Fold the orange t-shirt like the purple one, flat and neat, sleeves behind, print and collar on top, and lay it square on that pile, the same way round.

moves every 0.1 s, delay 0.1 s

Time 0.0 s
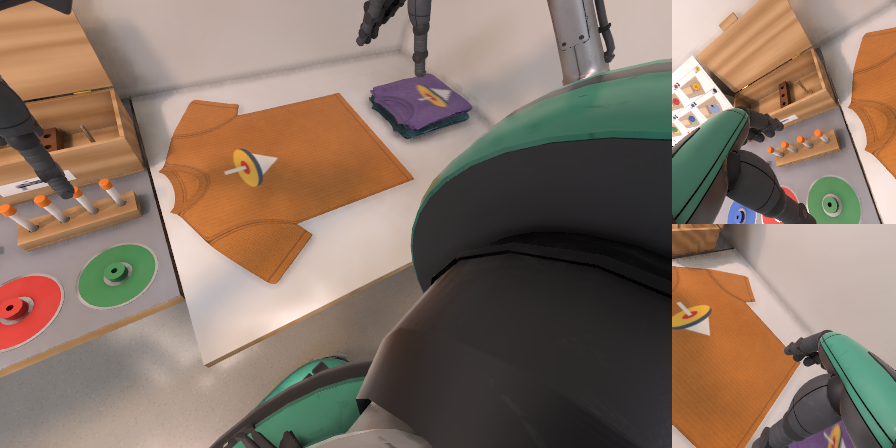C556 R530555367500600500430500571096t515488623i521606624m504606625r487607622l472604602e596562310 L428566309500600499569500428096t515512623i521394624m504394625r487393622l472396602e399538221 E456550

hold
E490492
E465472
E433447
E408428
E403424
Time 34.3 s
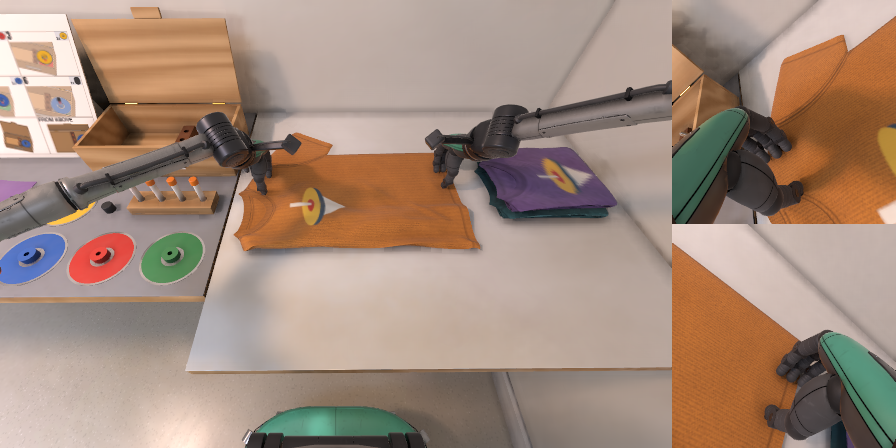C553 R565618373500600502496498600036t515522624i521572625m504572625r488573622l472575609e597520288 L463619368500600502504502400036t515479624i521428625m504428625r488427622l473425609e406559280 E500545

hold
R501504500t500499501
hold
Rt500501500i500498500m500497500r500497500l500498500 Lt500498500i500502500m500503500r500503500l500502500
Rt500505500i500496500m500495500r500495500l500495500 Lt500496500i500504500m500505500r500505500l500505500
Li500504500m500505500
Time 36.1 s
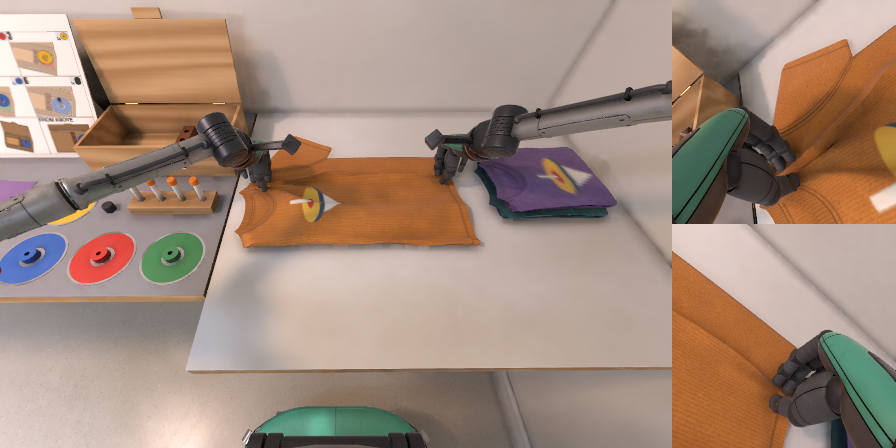C553 R565618373500600502496498600004t514535625i521556626m504553626r488552622l472552610e597520288 L463618368500600502504502400007t514468625i521445626m504447626r488448622l472446609e405559280 E500545

Rt501508499i500495500m500494499r500495500 Lt501497499i500506499m500507499r500505500l500505500
Rt500505499i500494499m500495499 L499504500i500506499
R501504500t500503499i500493498 Li500505499
Rt501510497i500495498 L500504500t502484495i499506497m500503497
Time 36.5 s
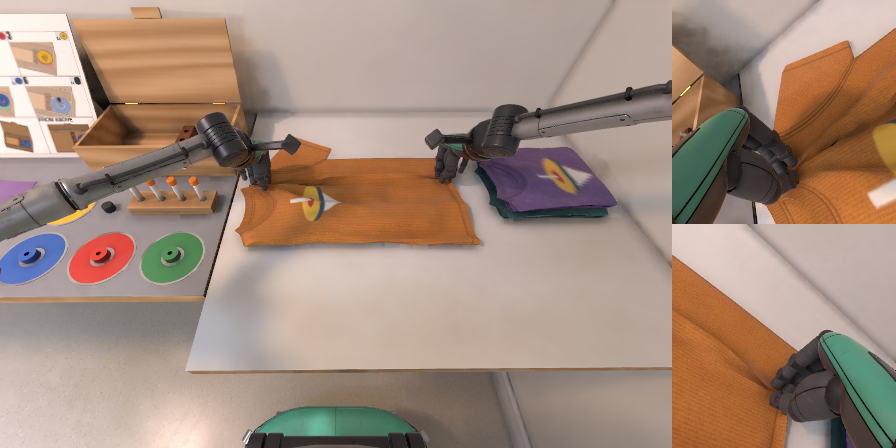C553 R565618373500600502496498600000t515537625i521552626m504549626r488547622l472549610e597520287 L463618368500600502504502400000t515467625i521450625m504452626r488453622l472451610e405559280 E500545

Rt503525490i499488495m501494496 Lt503470488i499512494m501506496
Rt505537482i498482492m501490494 Lt505459480i498518490m501509494
Rt505540478i497479490m501489493 Lt505462481
Rt505539479 L500504500i496518491
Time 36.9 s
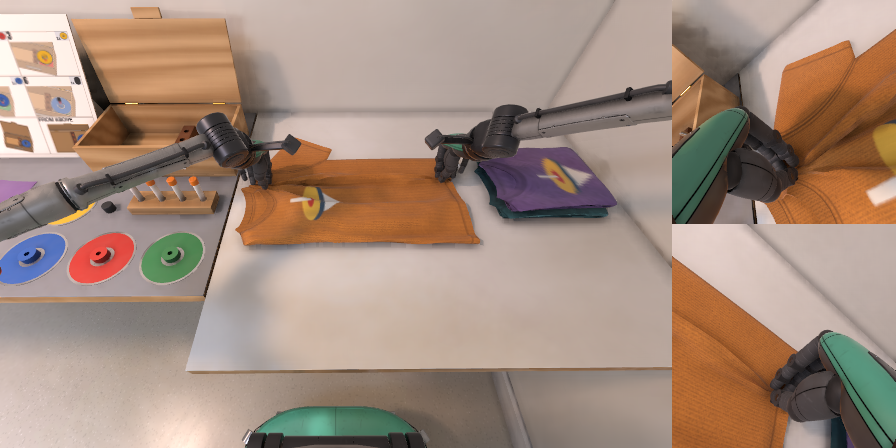C553 R565618373500600502496498600000t515540624i521551626m503549625r488547622l472549610e597520287 L463618368500600502504502400000t515462624i522449625m505452625r488453622l472451609e406559280 E500545

Rm502489494 Li497520490
Ri497480490 Lt505464481m500510495
hold
L499505500
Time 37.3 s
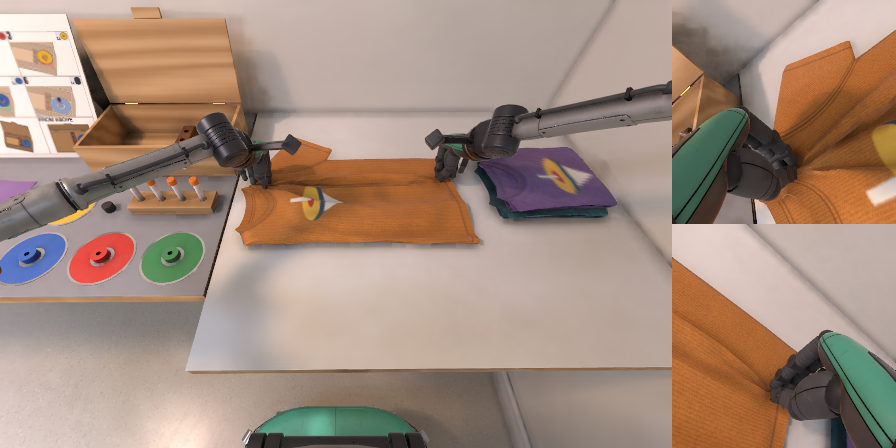C553 R565618373500600502496498600000t515541624i521551626m504550626r488547622l472549610e597520288 L463618368500600502504502400000t515461624i522449626m505452625r488453622l472451609e406559280 E500545

Li497521490m500511494
L499504500
hold
R501505500
hold
hold
L500505500
hold
R502504500
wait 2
R501502498 L500502498
R501499496 L500500497
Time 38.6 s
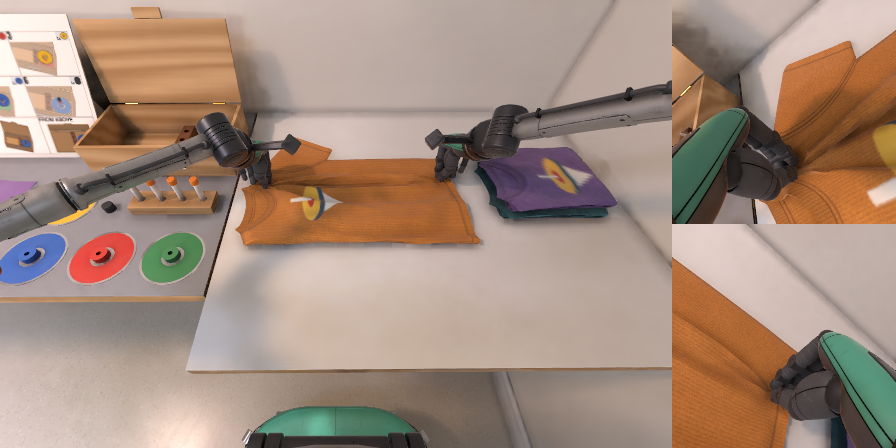C553 R565618373500600502496498600000t515541624i521551626m504550626r488547622l472549610e597520287 L463618368500600502504502400000t515461624i522449626m506452625r488453622l472451609e405559280 E500545

R502495494 L500496495
R502492491 L500492493
R501487489m501488493 L500487491
R500484487 L500484490
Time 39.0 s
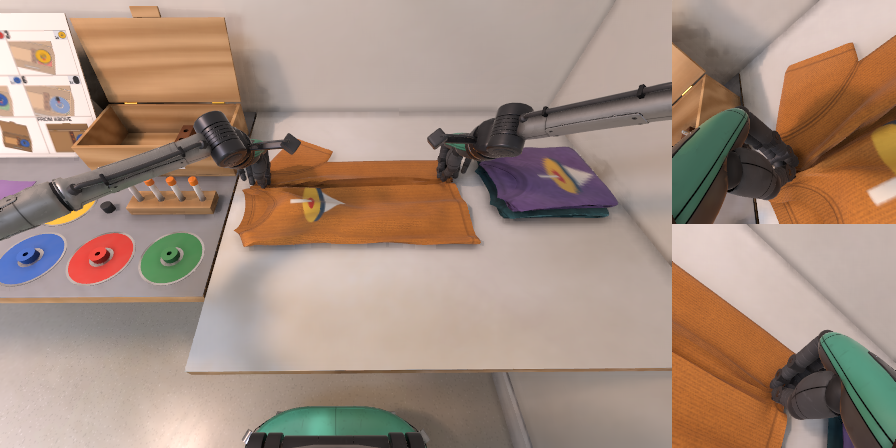C553 R565616370500600502496498600000t515543624i522551626m504550626r488547622l472549610e600517284 L463616365500600502504502400000t514453622i521453624m506453625r488453622l472451609e403558278 E500545

R501482485499501500500 L500483489500501500500
R501482483 L501482487t506473484
R501482482 L500482486
R500482481 L501482485
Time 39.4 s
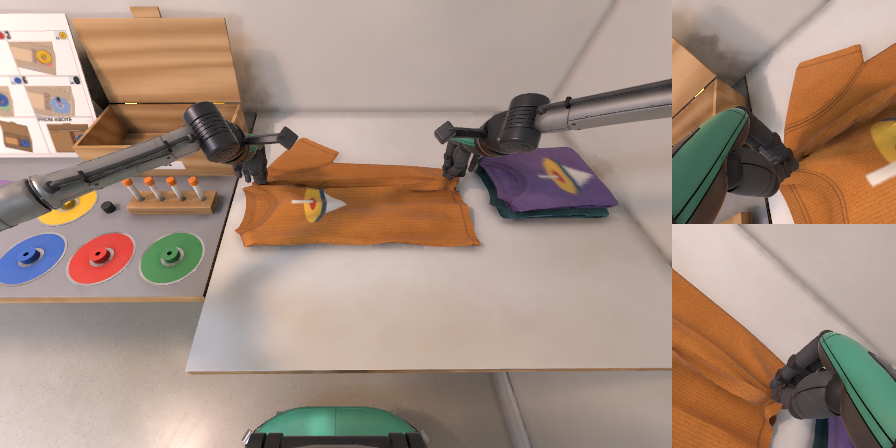C553 R566609364500600501497499600000t515543624i522551626m504550626r488547622l472549610e605512279 L463609360500600502503502400000t513453621i521455624m506451626r488453622l472451609e400556276 E500545

R501483481 L500482485499500500500m499509494r500496500l501496500
R501483481 L501482485
R501483481 L501482486499501500500t506476486i498513493m500508494r500497500
R501483481499501499500 L501483485t504485492i499508496m501505497
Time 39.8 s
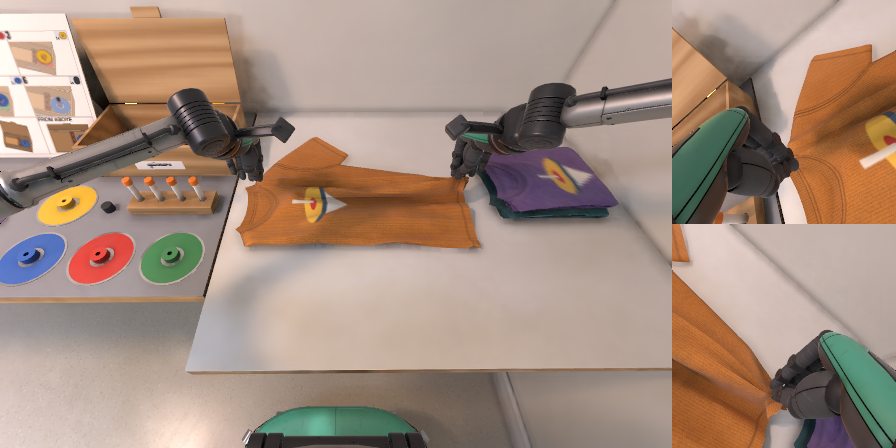C553 R566601356500600502497498600000t515543624i522551626m504550626r488547622l472549610e610508272 L463602354500600502503502400000t513451621i521455624m503451625r488449622l473448609e397554274 E500545

R501483480 L501483485t503493496i500504498m501503498
R501483480 L501483484t501502500i501499501m499501500e493490496
R501483480 L501483484t500507502i499496502m499500501
R501484480 L501483484t500507501
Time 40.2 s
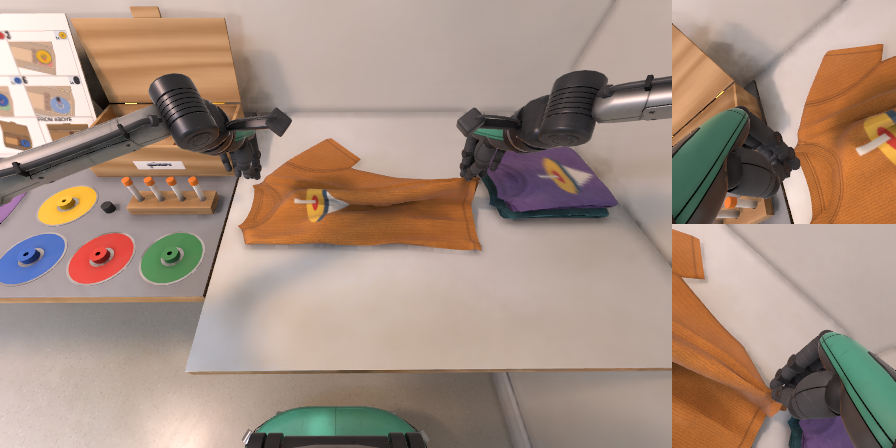C553 R566595348501600501498499600000t515543624i522551626m504550626r488547622l472549610e615505264 L464595348500600501503501400000t513453621i523453625m503450625r488449622l473447609e394550272 E500545

R500484480 L501484484499501500500t500506501i500498501
R501484480499501500500 L500483484i501498501m500499500
R501484480 L501484483t500504501
R501484480 L501484483
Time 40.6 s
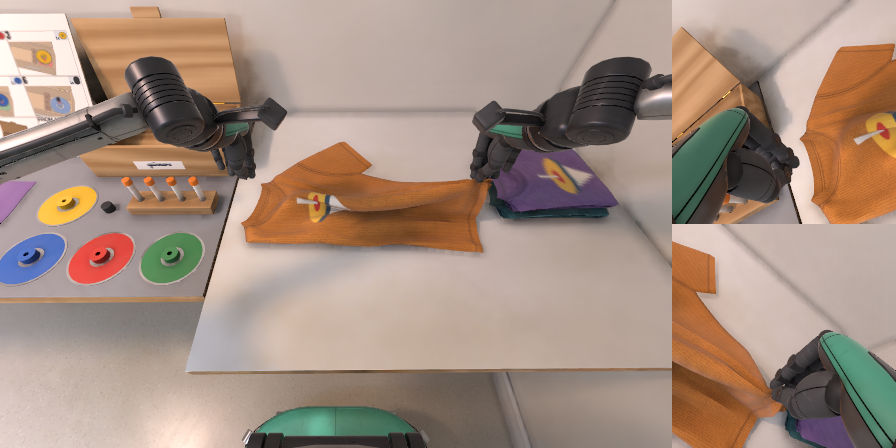C553 R567588340500600501499499600000t515543624i522551626m504550626r488547622l472549610e619505256 L464588342500600501502501400000t512457621i523451625m503449626r488449622l473447609e392548270 E500545

R501485479 L501484483
R501484480 L501484484499501500500t502488496i499507498m501504498
R501486481499501500500 L500486485t504475488i496515493m501508495
R501487483 L501487486t505470483i497517491m501510494
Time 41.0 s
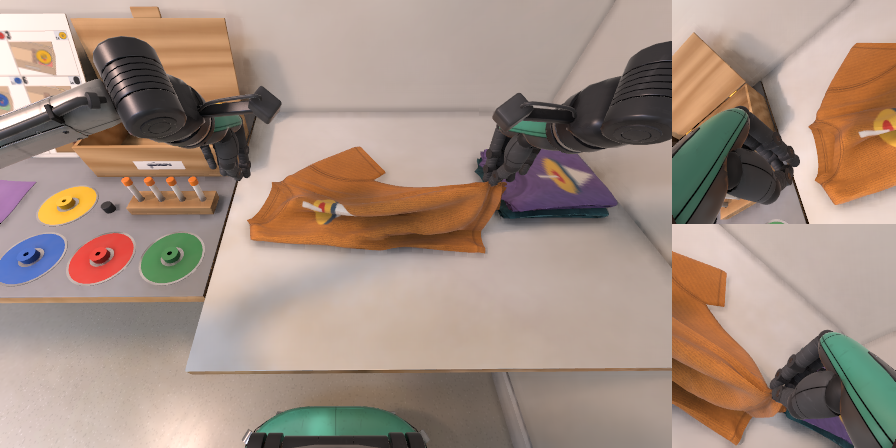C553 R567582332500600501499499600000t515544624i522551626m504550626r488547622l472549610e624507247 L464582335500600500501500400000t513455621i524452625m503449626r488449622l473447609e390546268 E500545

R501489485 L500489487t504480490i497512494m501508496
R501491488 L500491490t504489495i502506498m503506498
R500494490 L500493492t504497499i505500501m502504499
R500495493 L501495494t503506502i505496502m502502500
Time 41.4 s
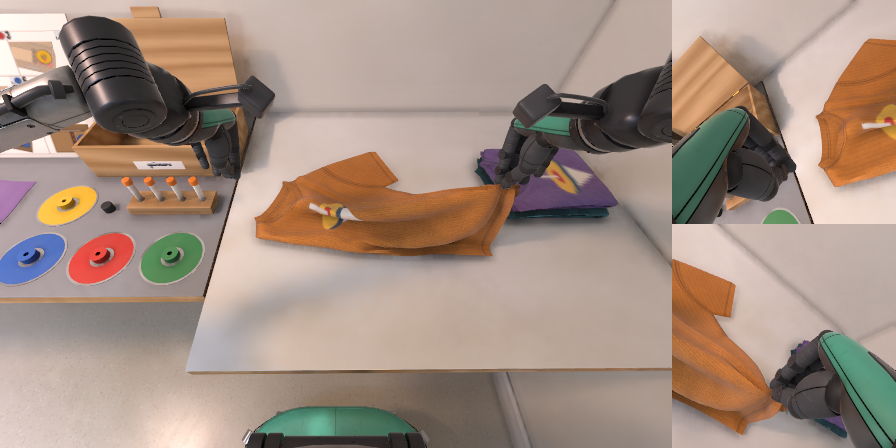C553 R567578326500600500500500600000t515544624i522551626m504550626r488547622l472549610e626510242 L464578330500600500501500400000t511453620i520453624m502448626r488449622l473447609e389544267 E500545

R500497496 L501497497t501507501i502496501m501501499
hold
hold
hold
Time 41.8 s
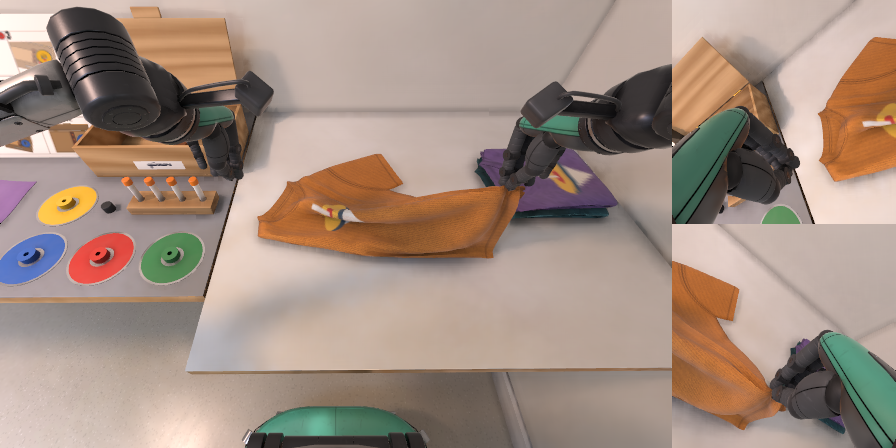C553 R567577325500600500499500600000t515544624i522551626m504550626r488547622l472549610e627511241 L465577329500600500501500400000t512458620i523453624m503449626r488449622l473447609e389544267 E500545

Lm500501500
hold
Lt501501501
hold
Lm500501499
Li501496501
L501500501500501500500t501502501i501493502m500500499r500498500l499498500
L503500504500502500500t501511502i501485504m500492501r500491501l499493501
L506501508500503500500t501522502i502472504m500481501r500480501l498480501
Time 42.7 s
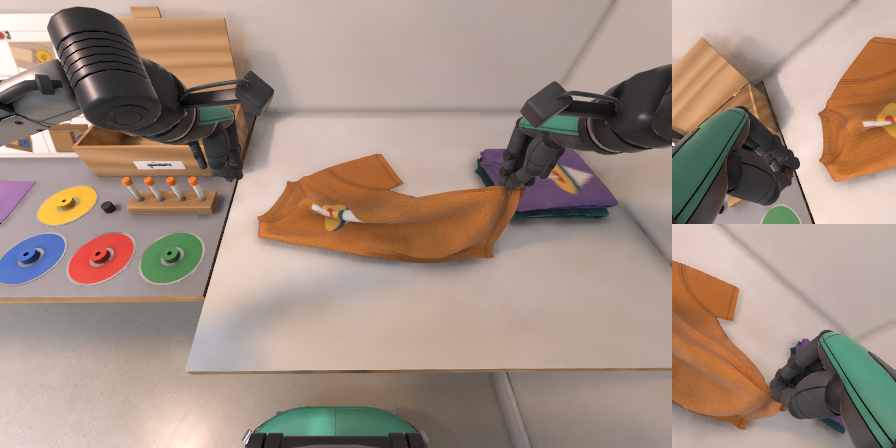C553 R567577325500600500499500600000t515544624i522551626m504550626r488547622l472549610e627511241 L465577330500600500500500400000t512459621i523452625m503449625r488448622l473446609e389544268 E500545

L509502512500504500500t501524501i501477501m501478500r500477500l499479500
L512503517500506500500i500481500m501485499r500484499l501482499
L515504520501508500500t501508500i498491498m500489499r500490499l501490499
L516505522501508500500i498494498m500494500l501495499e512501514
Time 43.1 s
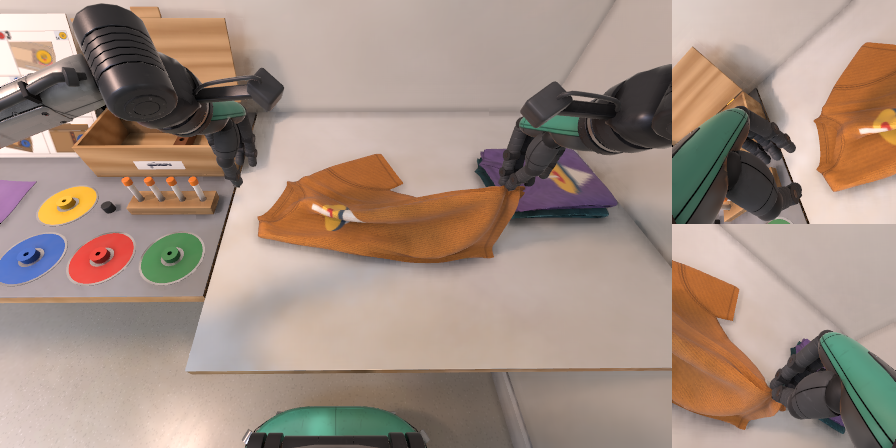C553 R567577325500600500499500600000t515544624i522551626m504550626r488547622l472549610e627511241 L469578335500600500493499400042t513483623i524426628m504428625r487425622l472424610e393546272 E500545

L516507523501508499500t501500501
L517508524501509499500
L517510524501509500500
L517511524501509500500t501499501i499500499
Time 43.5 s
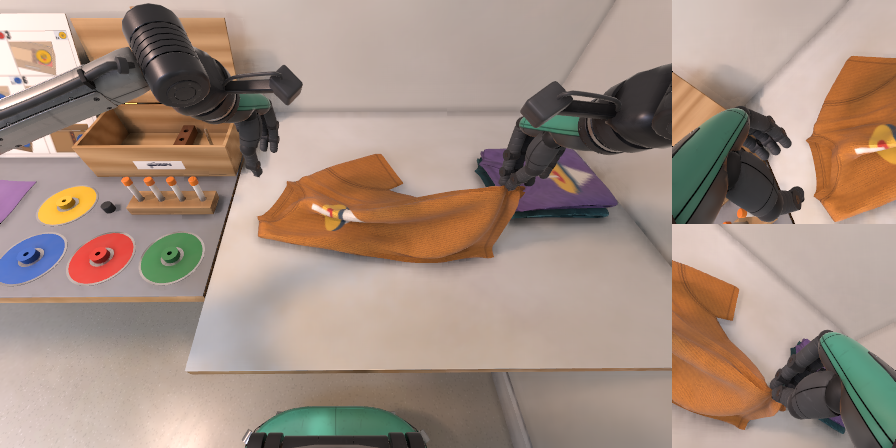C553 R567577325500600500499500600000t515544624i522551626m504550626r488547622l472549610e627511241 L476581345500600500481500402047t514484624i522422626m504423625r487422622l472420609e398547278 E500545

L517512523501509500500
L516513522501509499500
L516515521501509499500
L515517520501509499500
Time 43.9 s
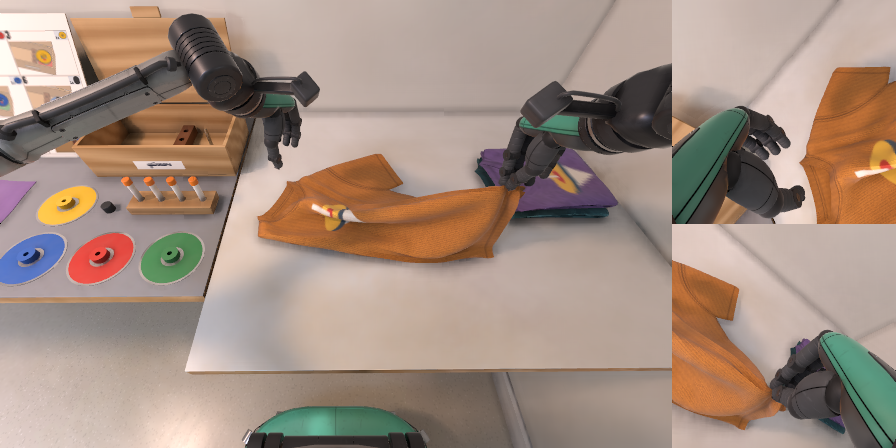C553 R567577325500600500499500600000t515544624i522551626m504550626r488547622l472549610e627511241 L482586354500600501469501405046t515483625i521423625m504423625r487422622l472420609e405550283 E500545

L514519519501509500500
L512522518501509500500
L511524516501509500500
L509526513501509499500
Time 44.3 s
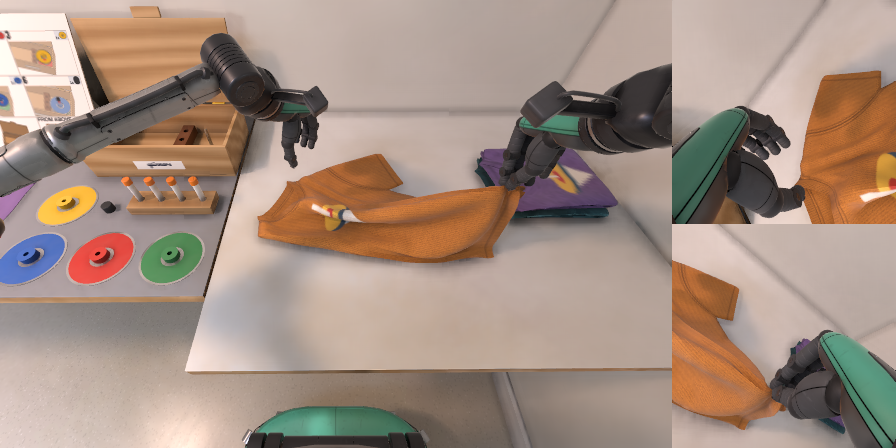C553 R567577325500600500499500600000t515544624i522551626m504550626r488547622l472549610e627511241 L488594362500600501457501410046t515483625i521423625m504423625r487422622l472420609e411553286 E500545

L507527510501509499500e509507503
L505527507500508500500
L503522504501507500500
L502519502501506499500
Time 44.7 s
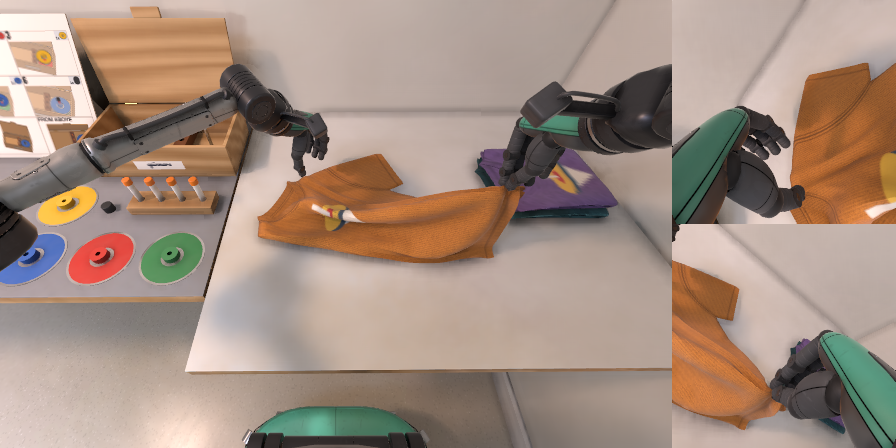C553 R567577325500600500499500600000t515544624i522551626m504550626r488547622l472549610e627511241 L491605366501600501446501416046t515483625i521423625m504423625r487422622l472420609e415556287 E500545

L501514501500504499500
L500509500500502500500
hold
L499501499
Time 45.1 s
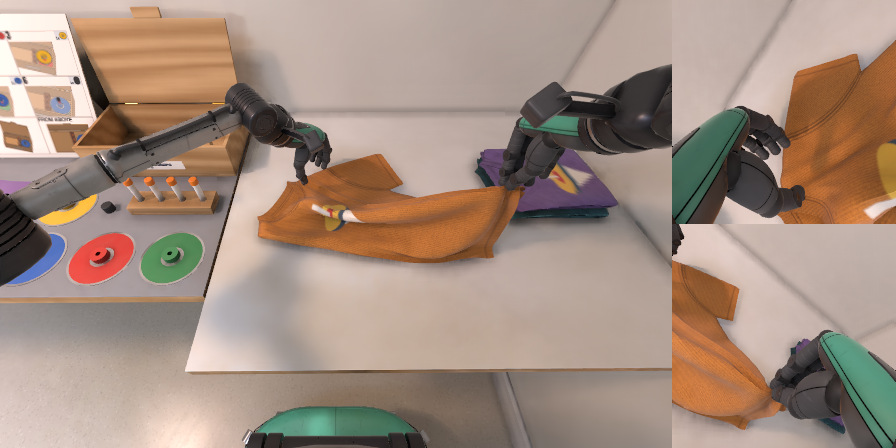C553 R567577325500600500499500600000t515544624i522551626m504550626r488547622l472549610e627511241 L491610366501600502442502419046t515483625i521423625m504423625r487422622l472420609e415558287 E500545

hold
L500500500
hold
L501503500
L500506500
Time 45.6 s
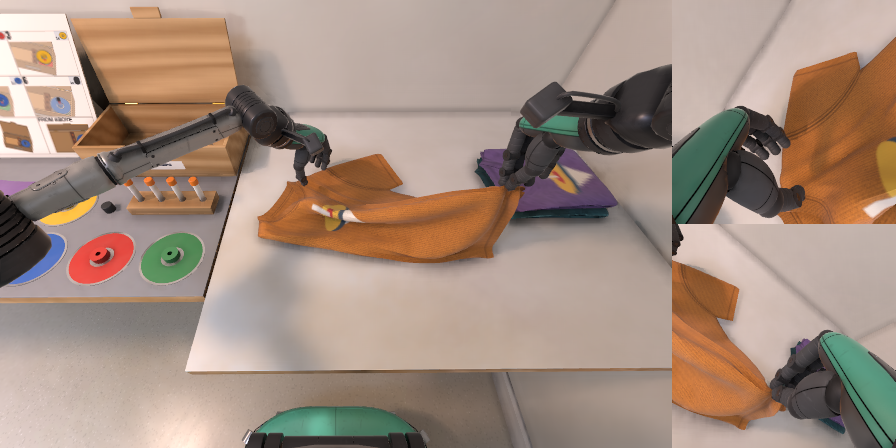C553 R567577325500600500499500600000t515544624i522551626m504550626r488547622l472549610e627511241 L491610366501600502442502419046t515483625i521423625m504423625r487422622l472420609e415558287 E500545

L500509499
L500510500499501500500
L501510500
L501508500
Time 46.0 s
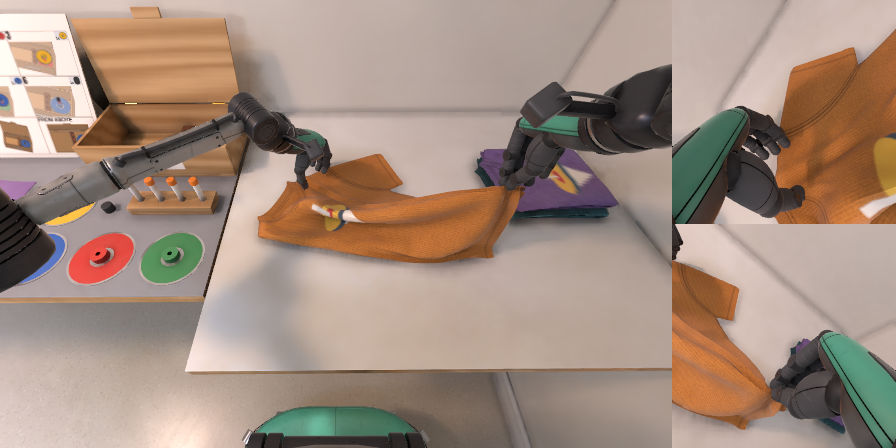C553 R567577325500600500499500600000t515544624i522551626m504550626r488547622l472549610e627511241 L491614366501600501441502419046t515483625i521423625m504423625r487422622l472420609e416560287 E500545

L500505500
hold
hold
hold
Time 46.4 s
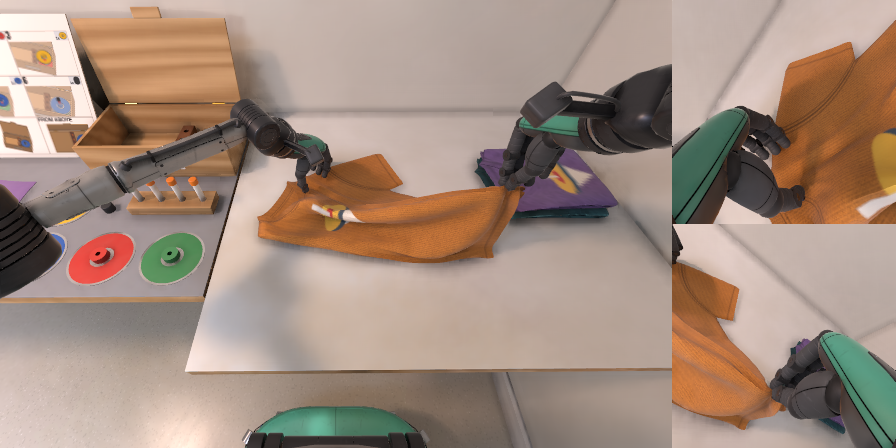C553 R567577325500600500499500600000t515544624i522551626m504550626r488547622l472549610e627511241 L491616366501600501441502419046t515483625i521423625m504423625r487422622l472420609e417560286 E500545

hold
L500501500
L500503500
L500504499
L500503499
L500503500
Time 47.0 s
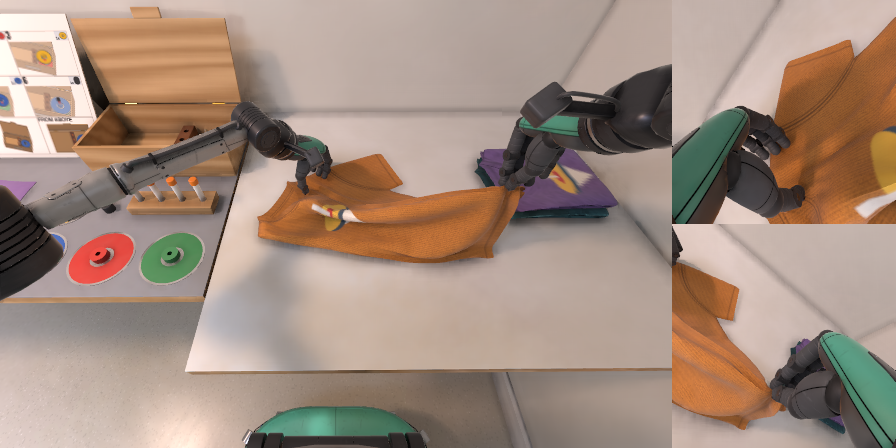C553 R567577325500600500499500600000t515544624i522551626m504550626r488547622l472549610e627511241 L491617366501600501441502419046t515483625i521423625m504423625r487422622l472420609e417561286 E500545

L500503500
L501503500
L501503500
L500504500
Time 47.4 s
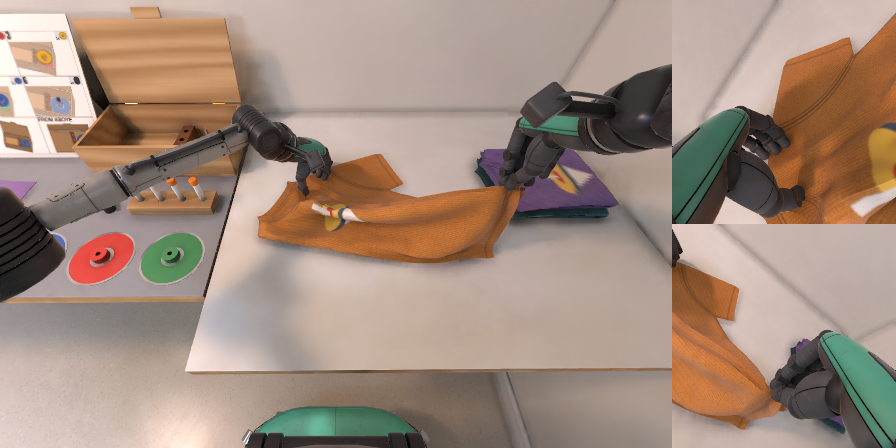C553 R567577325500600500499500600000t515544624i522551626m504550626r488547622l472549610e627511241 L492618367501600501441502419046t514484625i521423625m504423625r487422622l472420609e417561286 E500545

Lt501500500
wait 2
Lt501495500i500505500m500505500r500505500l500506500
hold
Lm500505500r500505500l500506500
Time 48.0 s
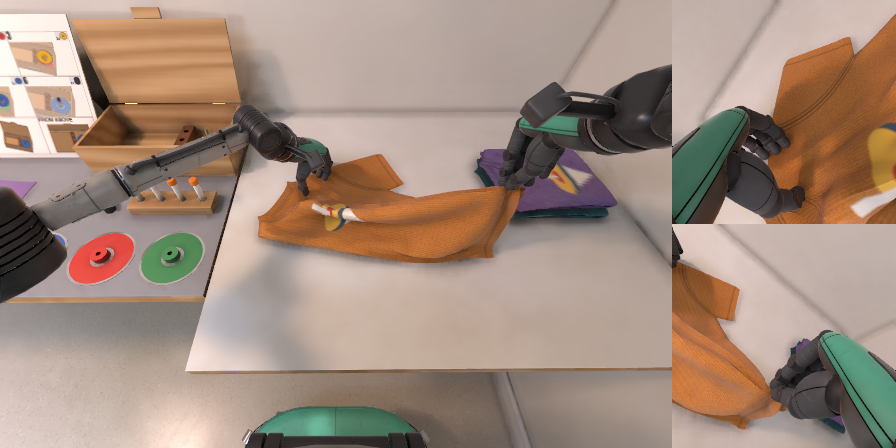C553 R567577325500600500499500600000t515544624i522551626m504550626r488547622l472549610e627511241 L492618367501600501441501419043t515483624i521425625m504425625r487424622l472423609e417561287 E500545

Lt500495500i500504500m500505500r500505500l500505500
Li500504500m500505500r500505500l500505500
Lt500495500i500504500m500505500r500505500l500505500
Lt501495500i500504500m500505500r500505500l500505500
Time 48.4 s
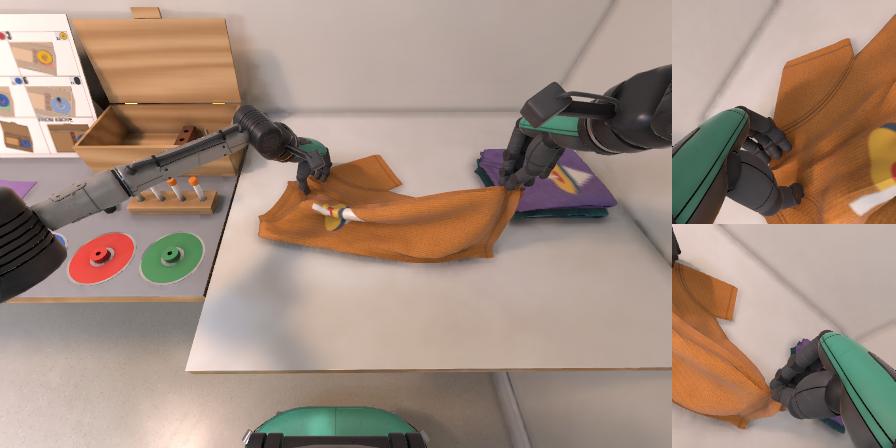C553 R567577325500600500499500600000t515544624i522551626m504550626r488547622l472549610e627511241 L492618367501600501441502419034t514480625i521430625m504431625r487430622l472430609e417561287 E500545

Lt501495500i500504500m500505500r500505500l500505500
Lt501494500i500504500m500505500r500505500l500505500
Lt501494500i500504500m500505500r500505500l500505500
Lt500494500i500504500m500505500r500505500l500505500
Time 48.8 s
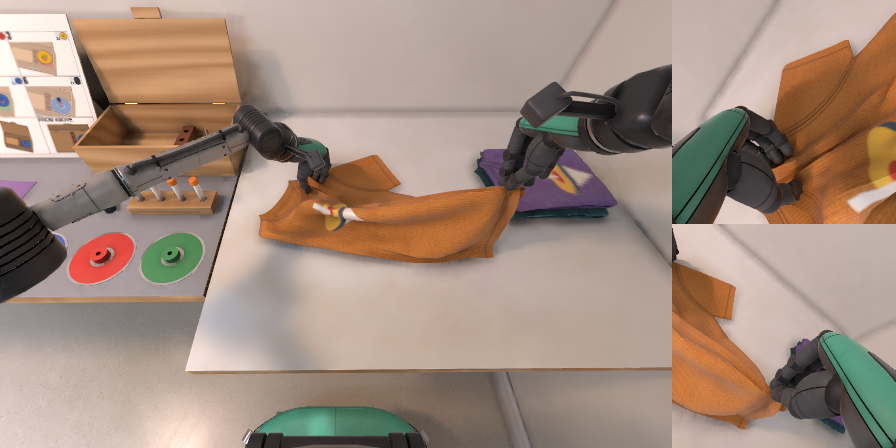C553 R567577325500600500499500600000t515544624i522551626m504550626r488547622l472549610e627511241 L492618367501600501441502419025t515475625i521435625m504437625r487436622l472436609e417561287 E500545

Lt500494500i500504500m500505500r500505500l500505500
Lt500494500i500504500m500505500r500505500l500505500
Lt501494500i500504500m500505500r500505500l501505500
Lt501494500i500504500m500505500r500505500l501505500
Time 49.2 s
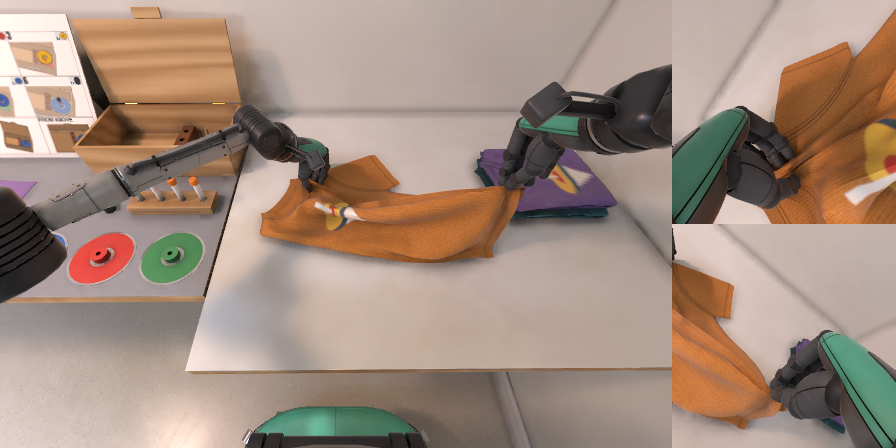C553 R567577325500600500499500600000t515544624i522551626m504550626r488547622l472549610e627511241 L492618367501600501441502419013t514469625i521440625m504443626r487443622l472442609e417561287 E500545

Lt501494500i500504500m500506500r500506500l500505500
Lt500493499i500505500m500506499r500506500l500505500
Lt500493499i500505500m500506499r500506500l500505500
Lt500496499i500505500m500506499r500505500
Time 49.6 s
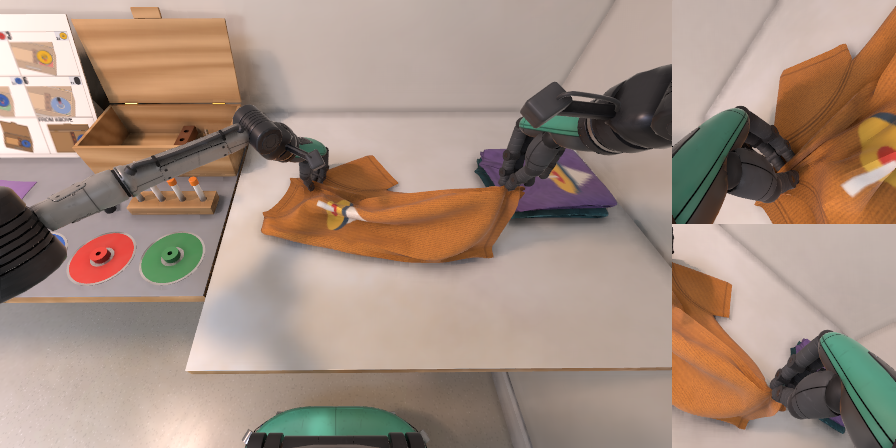C553 R567577325500600500499500600000t515544624i522551626m504550626r488547622l472549610e627511241 L492618367501600501441502419004t514465625i521444626m504448626r487449622l472448609e417561287 E500545

Lt501497499i500506499m500501499
Li500507499
Li500507498
Lt501492498i500503498m500503499
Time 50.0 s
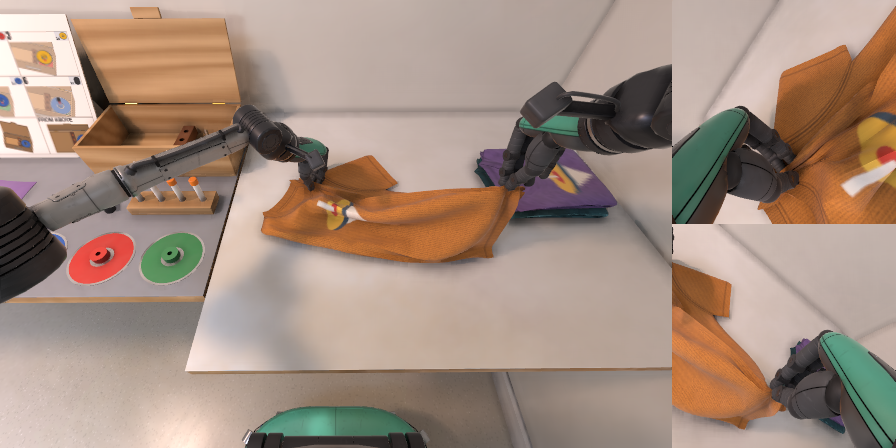C553 R567577325500600500499500600000t515544624i522551626m504550626r488547622l472549610e627511241 L492618367502600501441502419004t514466625i521448626m504448626r487453622l472451609e417561287 E500545

Lt501485496i499506497m501505498
L499505499t502479493i499509496m501507497
L499504499t502478492
Li499511496
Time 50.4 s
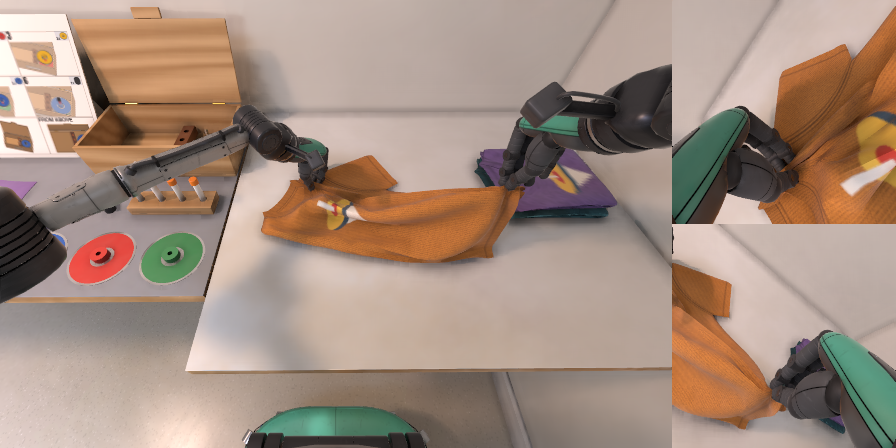C553 R567577325500600500499500600000t515544624i522551626m504550626r488547622l472549610e627511241 L492618367502600501441502419002t515465625i522447626m504448626r487453622l473451609e417561287 E500545

Lt502479493
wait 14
L499500499500499501500
L498496498500498501500
L496491498500497500500
L495486497500496500500
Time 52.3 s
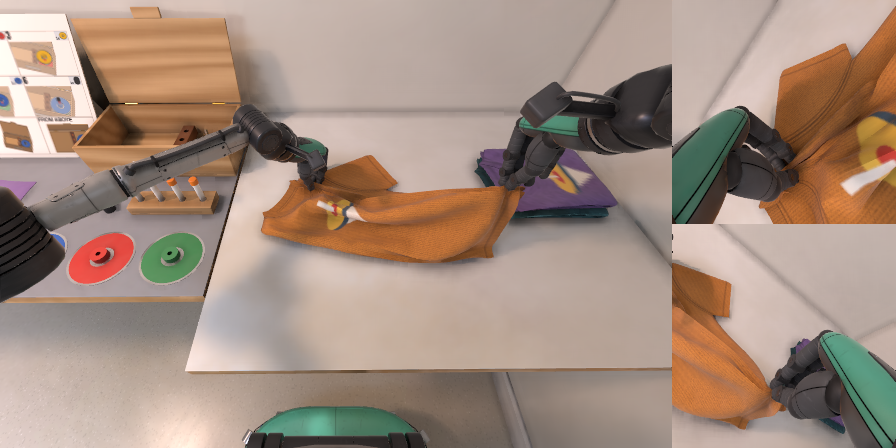C553 R567577325500600500499500600000t515544624i522551626m504550626r488547622l472549610e627511241 L491617366501600501442501418002t515465625i522447626m504448626r487453622l473451609e416561286 E500545

L495484496500496500500
L495484495500496500500
L494485495500496500500
L493485495500496500500
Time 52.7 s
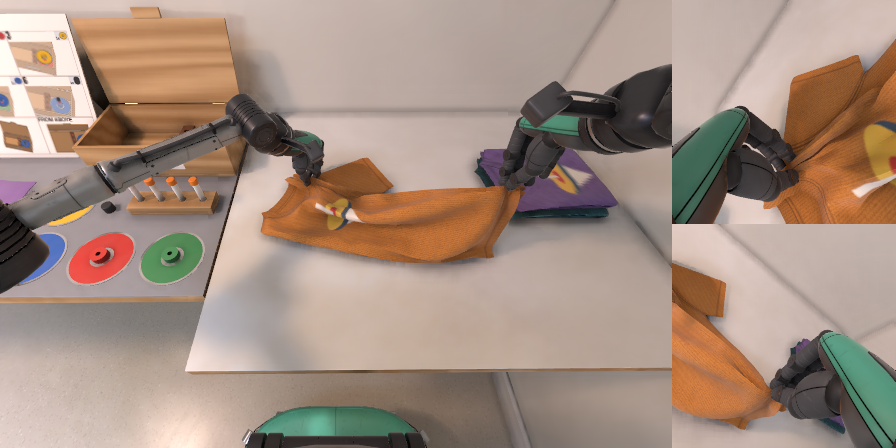C553 R567577325500600500499500600000t515544624i522551626m504550626r488547622l472549610e627511241 L489611364501600502447502415002t515465625i522447626m504448626r487453622l473451609e413559285 E500545

L494488495500497500500
L496491496500498501500
L498495497
hold
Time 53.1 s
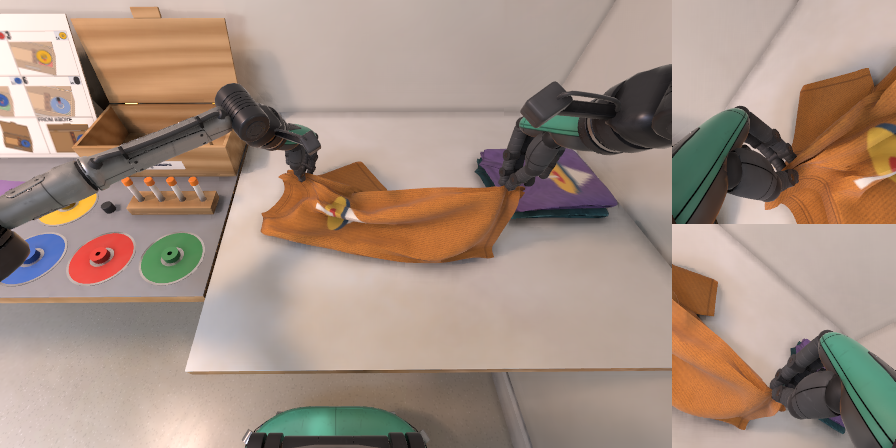C553 R567577325500600500499500600000t515544624i522551626m504550626r488547622l472549610e627511241 L487607363500600502451502413002t514465625i522447626m504448626r487453622l473451609e411558284 E500545

hold
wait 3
R500499501 L499498499500499500500
R500497503 L497495499
R499496506 L496492498500498499500
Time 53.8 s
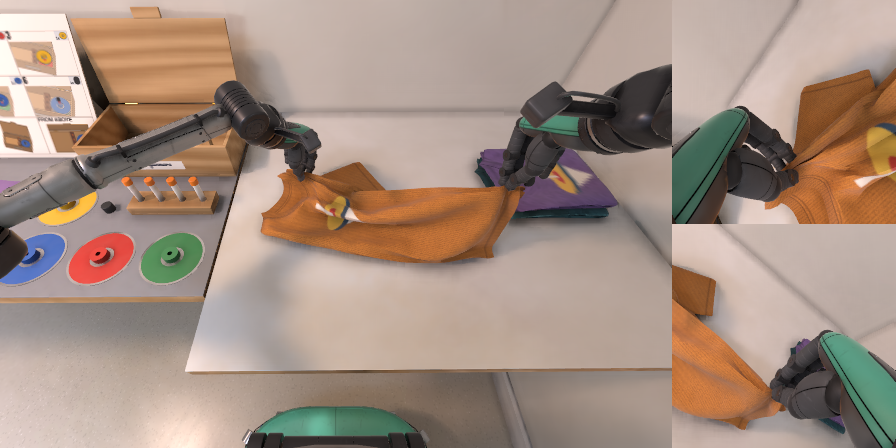C553 R567577325500600500499500600000t515544624i522551626m504550626r488547622l472549610e627510241 L487606362500600502451501413002t514465625i522447626m504448626r487453622l473451609e410557284 E500545

R499495507 L495491497500498499500
R499494508 L494489496500498500500
R499492510 L494486496500497500500
R499491511 L493483496500496500500
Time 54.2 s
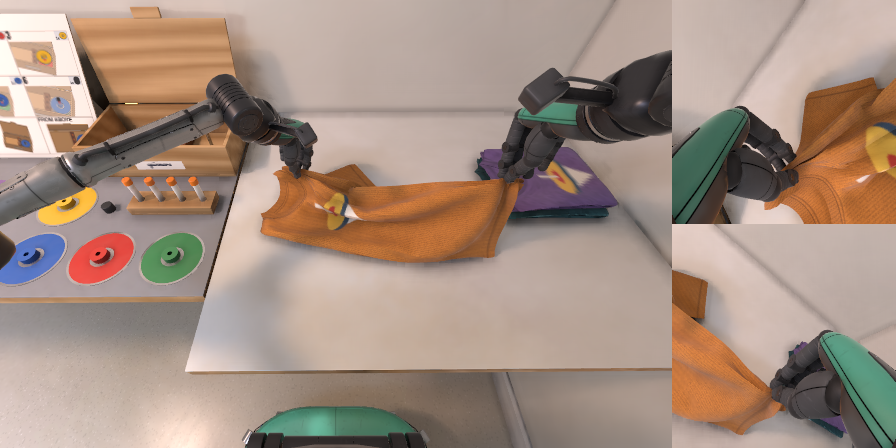C553 R567575328500600500500500600000t515544624i522551626m504550626r488547622l472549610e625507244 L485602361500600502453502412002t514465625i522447626m504448626r487453622l473451609e408556283 E500545

R499490513501500500500 L492481497500496500500
R499489513 L491479497500496500500
R499487515 L491478496500496500500e492488498
R499487515 L490477496500496500500
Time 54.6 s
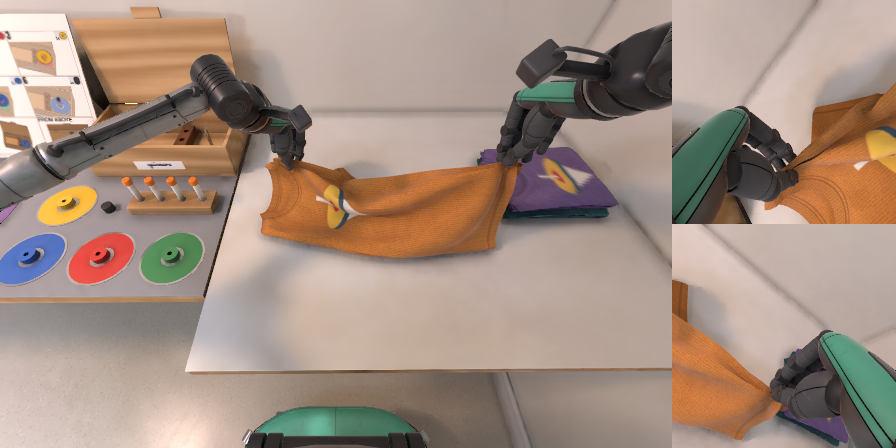C553 R567571333500600500499500600000t515544624i522551626m504550626r488547622l472549610e622502247 L481595360501600502459502409002t514465625i522447626m504448626r487453622l473451609e405553282 E500545

R499486515501500500500 L491476497500496500500
R499486514 L491477498500495500500
R500486514 L492476499500495500500
R500486514 L492476499500496500500
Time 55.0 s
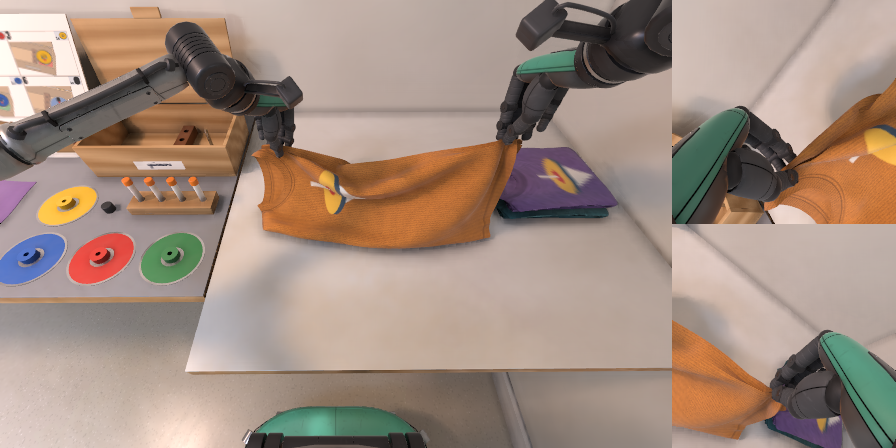C553 R566565340500600501500499600000t515544624i522551626m504550626r488547622l472549610e619499250 L478585359501600503465503406002t514465625i522447626m504448626r487453622l473451609e403549281 E500545

R499486514501500500500 L492476500500496500500
R499486514 L492476500500495500500
R499485513 L493476501500495500500
R500485513 L493475501500496500500
